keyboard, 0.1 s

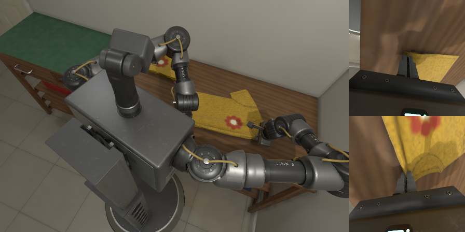R 460 916 467, 7 95 29, 22 -30 93, 4. L 84 916 557, 7 96 28, 23 -29 93, 3. Base. Camera 942, 4 84 54, 100 -4 0

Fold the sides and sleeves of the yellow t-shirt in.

R> f1 s1 x3 L> a1 f1 s2 x2
